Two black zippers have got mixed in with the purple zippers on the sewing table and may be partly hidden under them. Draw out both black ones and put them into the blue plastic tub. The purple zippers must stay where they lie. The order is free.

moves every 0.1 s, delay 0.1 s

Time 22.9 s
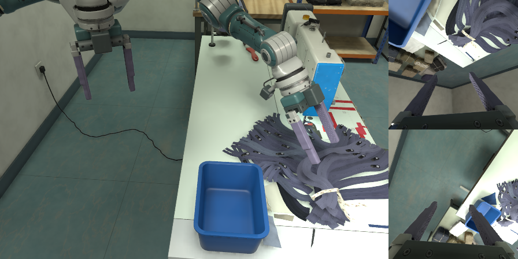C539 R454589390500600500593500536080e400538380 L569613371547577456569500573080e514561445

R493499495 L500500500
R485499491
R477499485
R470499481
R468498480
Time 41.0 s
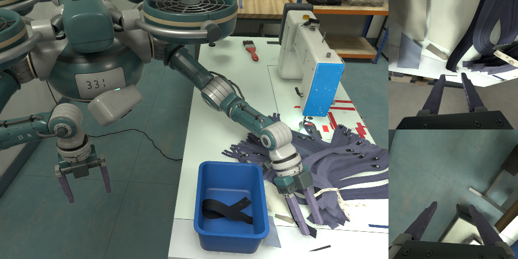C539 R433657377500600500593500536080e378606377 L570663356538574445582500558039e516618435

L499506501
L500506500
L500506500
L500505500
L500505500
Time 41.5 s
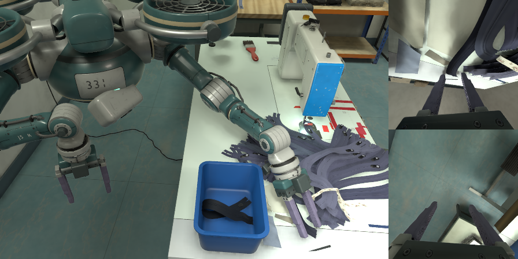C539 R433657377500600500593500536080e378606377 L570666357538574445582500558039e515618435

L500505500
L500500500
hold
hold
hold
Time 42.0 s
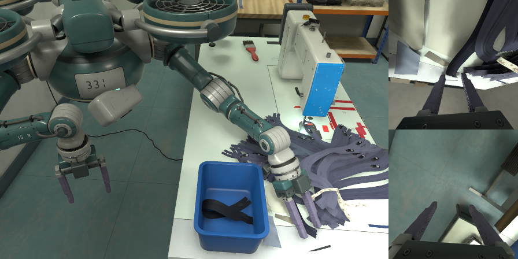C539 R433657377500600500593500536080e378606377 L570666357538574445582500558039e515618435

hold
hold
L500501499500500499491
L500501500500500499484
hold
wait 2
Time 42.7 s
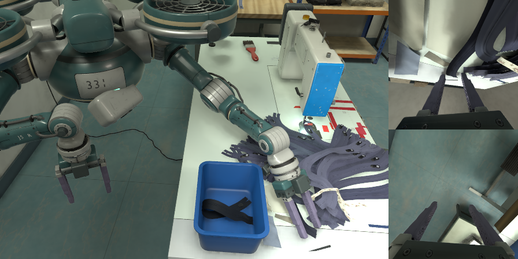C539 R433657377500600500593500536080e378606377 L570666356539574445582500558035e515619435

L502501501500499500500
L502501501500499500497
hold
hold
L500501500500500500496
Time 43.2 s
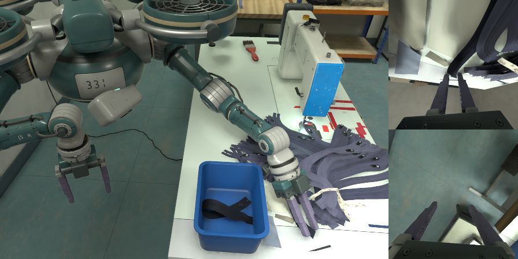C539 R432657377500600500593500536080e378606377 L570666356539574445581500558021e515619435

hold
L500502500500500500492
hold
L499502499500501500497
hold
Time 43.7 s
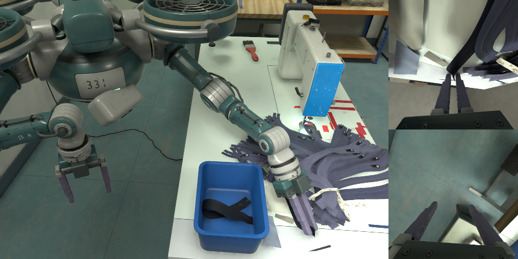C539 R433657377500600500593500536080e378606377 L570666357539574445581500558011e515619435

hold
hold
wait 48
L498501501
L498497501
L498491502
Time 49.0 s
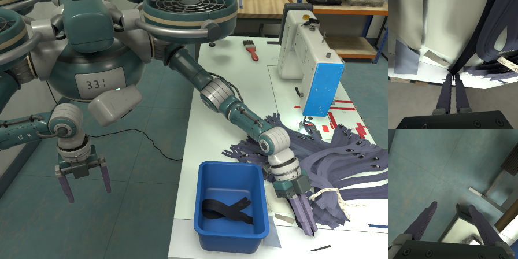C539 R433657377500600500593500536080e378606377 L570666356539574445582500558007e515619436

L499483502501500500495
L499479502
L499485500
hold
L500500500
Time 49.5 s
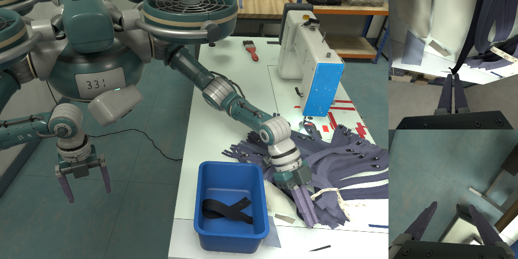C539 R433657377500600500593500536080e378606377 L569658357539574446582500558002e517618437

hold
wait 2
R500498500 L500498500
R500494500e500494500 L500494500e500494501
R500487500e500487500 L500487500e500487501
R500481500e500481500 L500480499e500481500
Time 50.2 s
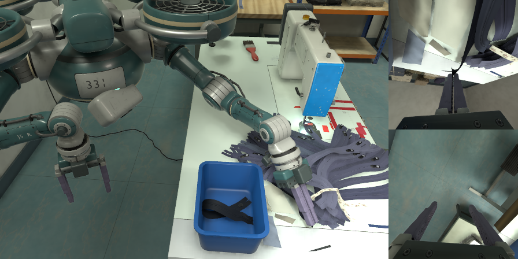C539 R432655377500600500593500536080e378603377 L569656357539574446582500558002e517616437

R500476500e500478500 L500476500e500480500
R500476500e501478500 L500476500e500479500
R501478500e500479500 L500478500e500479500
R500480500e500480500 L500480500e500480500
R500480500e500480500 L500480500e500480501
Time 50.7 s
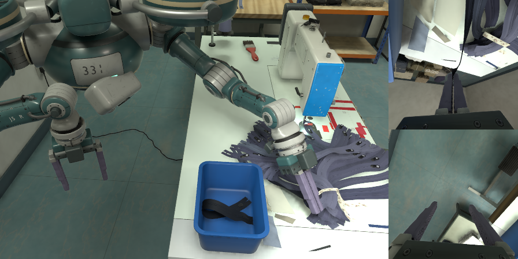C539 R433644377500600500593500536080e378594377 L569645357539574446582500558002e517607437

R500480499e500480500 L500480500e500480501
R500480500e500480500 L500480500e500480500
R500480500e500480500 L500481500e500480500
R500480500e500480500 L500481500e500480500
R500480500e500480500 L501480500e500480500
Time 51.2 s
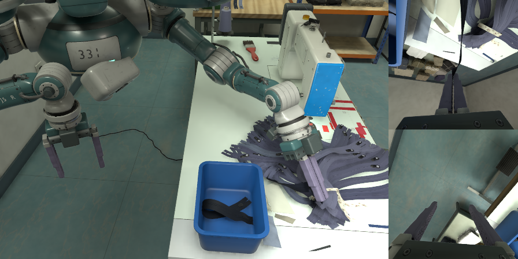C539 R432632377500600500593500536080e378581377 L569633357539574446582500558002e517594437

R500482500e500481500 L501481500e500481500
R500483500e500482500 L500483500e500482500
R500485500e500483500 L500484500e499483501
R500489500e500486501 L500489500e499485500
Le499491500
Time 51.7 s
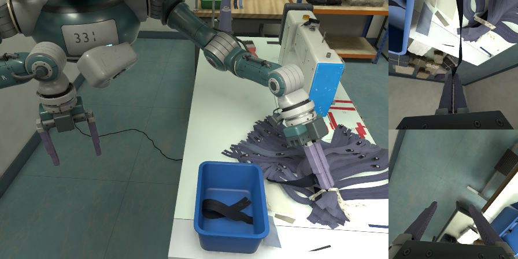C539 R433623377500600500593500536080e378571377 L569624357539574445582500558002e517584437

hold
hold
hold
hold
L500486503498498498500
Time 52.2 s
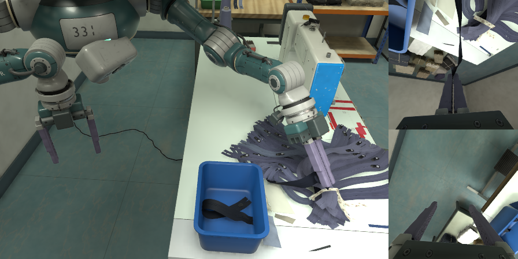C539 R433622377500600500593500536080e378571377 L569624357539574446582500558002e517583437

L499472505495497496500
L499460508494497495500
L499452510493496494500
L499446511492496493500
L498444512491496493500
